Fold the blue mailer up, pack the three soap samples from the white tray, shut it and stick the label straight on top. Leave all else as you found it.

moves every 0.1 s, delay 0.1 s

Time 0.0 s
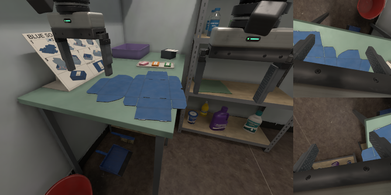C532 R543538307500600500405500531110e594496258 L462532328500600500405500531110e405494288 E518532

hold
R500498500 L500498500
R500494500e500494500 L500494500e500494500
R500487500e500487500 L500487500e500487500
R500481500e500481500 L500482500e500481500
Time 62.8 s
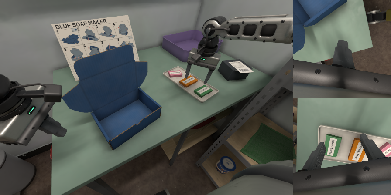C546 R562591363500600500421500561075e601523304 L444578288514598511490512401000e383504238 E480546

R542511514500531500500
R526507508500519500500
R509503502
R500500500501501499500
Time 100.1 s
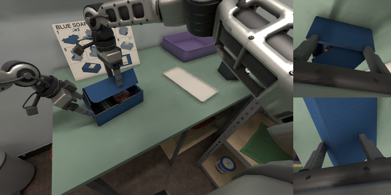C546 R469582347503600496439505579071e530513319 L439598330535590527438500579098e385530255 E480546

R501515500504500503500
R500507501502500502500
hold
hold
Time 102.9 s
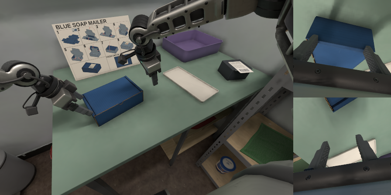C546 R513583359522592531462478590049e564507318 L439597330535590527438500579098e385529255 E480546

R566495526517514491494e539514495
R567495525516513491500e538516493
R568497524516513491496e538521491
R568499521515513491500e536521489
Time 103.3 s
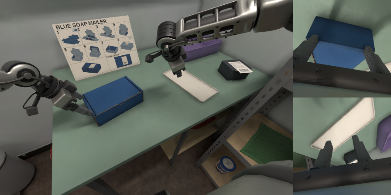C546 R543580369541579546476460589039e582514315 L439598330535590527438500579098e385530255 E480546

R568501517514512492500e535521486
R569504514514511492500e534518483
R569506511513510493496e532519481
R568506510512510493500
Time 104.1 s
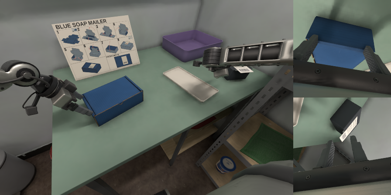C546 R603584378571547553491432572032e606528299 L439597330535590527438500579098e385529255 E480546

R563506508512509494500
R539504505507505496500
R512502503
hold
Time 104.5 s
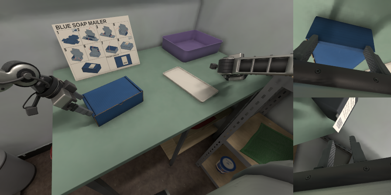C546 R620586379578537551492425565032e610533296 L439598330535590527438500579098e385530255 E480546

hold
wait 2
R498501502
hold
hold
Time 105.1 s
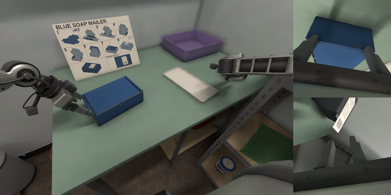C546 R620586380577537552492425565032e609532296 L439598330535590527438500579098e385530255 E480546

hold
R505511506503500500500
R512520510505500501500
R515522512505500501500
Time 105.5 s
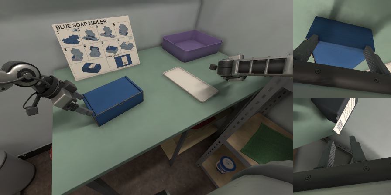C546 R622590382577535553493422562032e608534298 L439598330535590527438500579098e385530255 E480546

R515517512504500500500
R514511512504500500500
R514505511503500501500
R514502511503499501500
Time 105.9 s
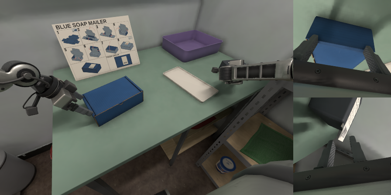C546 R629595386577532555494418557032e606536300 L439598330535590527438500579098e385530255 E480546

R513501510
R507501506501500500500
hold
R500501501
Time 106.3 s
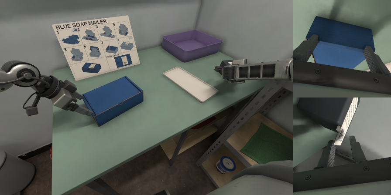C546 R632595389577531556494417555032e605537301 L439598330535590527438500579098e385530255 E480546

R500501501500500500468
hold
hold
hold
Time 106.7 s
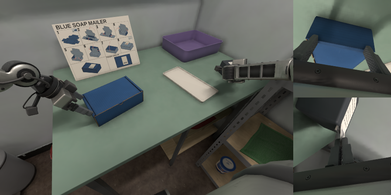C546 R633593390577530556493416554000e605537301 L439598330535590527438500579098e386530255 E480546

R500507498
R500500497496500500500
R500491495494500500500
R501478492493500500500
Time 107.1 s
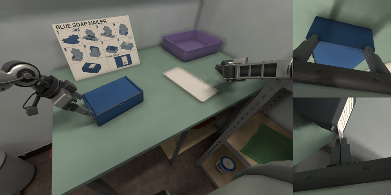C546 R633591388577531555493418556000e607536299 L439598330535590527438500579098e385529254 E480546

R500468494492500500500
R501465495492500499500
R500466495492500499500
R500479497
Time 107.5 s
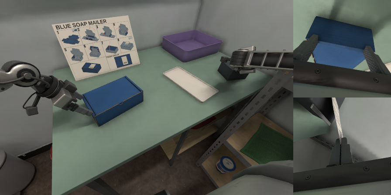C546 R633575385577537552492425566000e612532293 L439598330535590527438500579098e385530255 E480546

R500493500
hold
hold
hold
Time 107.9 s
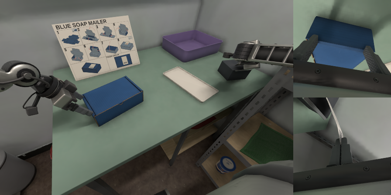C546 R633575385577537551492425566000e613532292 L439598330535590527438500579098e385530255 E480546

hold
hold
R500501501
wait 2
R483493497
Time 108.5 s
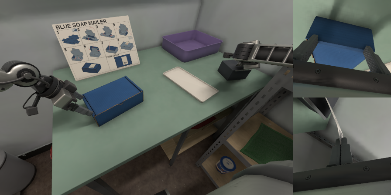C546 R633575384578537551492425566000e613532292 L439598330535590527438500579098e385530255 E480546

R464486493
R450486490500498500500e496493504
R442492488500496500500e494491507 L499510499
R437497487500494500500 L498501498
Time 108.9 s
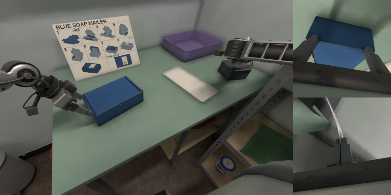C546 R614569380576537554490425565000e611529294 L439597330535590527438500579098e385529255 E480546

R434500487500493500500 L497490499499501502488
R433501486500493500500 L496479504500503501500
R433500484501493500500 L494476509501505499464
R433501485501493500500 L491483517501509498500
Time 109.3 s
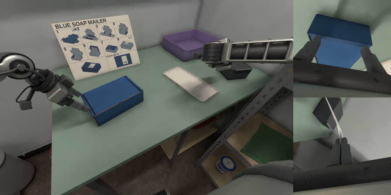C546 R586569374569537562483425563000e604527301 L437590331535590525442500581058e385527254 E480546

R433501486500493501500 L489490523502512498471
R432501486500493501500e461493529 L489493525502513498500
R432501485500493500500e454488529 L488493525502513498471
R433501485500493500500e445481527 L488493526503514498500
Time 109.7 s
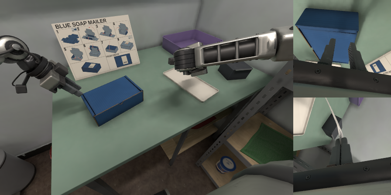C546 R553569367561537570476424561000e588524313 L432586343544588519460499592000e391530261 E480546

R434501486501492500500e440479522 L489494524503513499500
R434501487501492500500e438480516 L493496515502508499500
R434502488500493501500e436483510
R433501488500493501500e437488505
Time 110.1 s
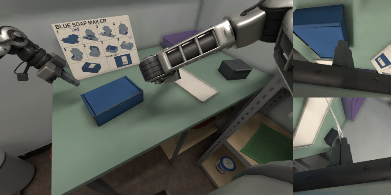C546 R524570361553536577470423557000e561515321 L430585348547587517470498595000e397532267 E480546

R433501487501492500500e437490499
R433502487500492500500e440496495
R434501487500492501500e443497490
R437503487500493501500e445499486
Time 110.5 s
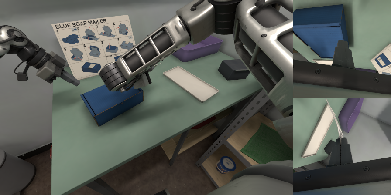C546 R495570356544536583464423552000e535513319 L429585348547587517470498595000e397532267 E480546

R442504487501494501500
R451506487501495500500
R460508487500497500500
R466510486
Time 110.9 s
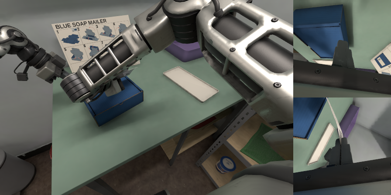C546 R477573351540535585462422550000e516517313 L429585348546587517470498595000e397532267 E480546

R470510487
R482507492
hold
R500500501
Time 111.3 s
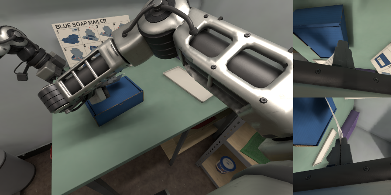C546 R468576347539535585462422550000e509521310 L430585348547587517470498595000e397532267 E480546

hold
R500501500
R500508499500499500500
R501516498500498500500
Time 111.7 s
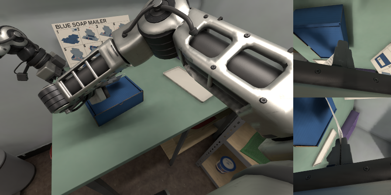C546 R468577347539535585461422550000e509521310 L430585348547587517470498595000e397532267 E480546

R503519495
R506519493
R506518492
R506518493
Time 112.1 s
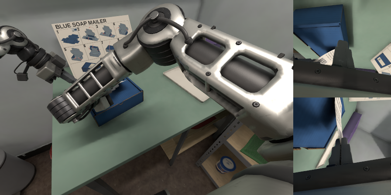C546 R470585344538535586461422549000e509526310 L429585348547587517470498595000e396532267 E480546

R505517495
R504515495
R502509497
hold
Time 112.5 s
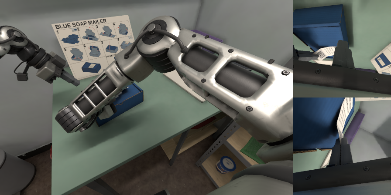C546 R472591343538535586461422549000e508530310 L429585348547587517470498595000e397532267 E480546

hold
hold
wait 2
R500499499
hold
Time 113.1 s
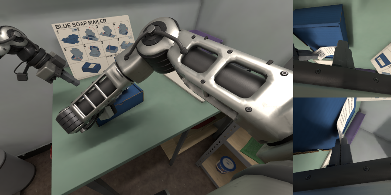C546 R472591342538535586461422549000e508530310 L429585348547587517470498595000e397532267 E480546

R500499499
hold
hold
L516504505
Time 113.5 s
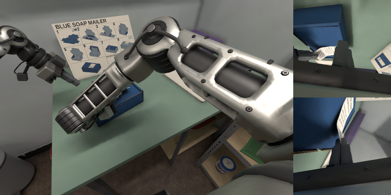C546 R472591342538535586461422549000e508529310 L429585348547587517470498595000e397532267 E480546

L531508511
L538510514500499500500
L537510514
L537510513
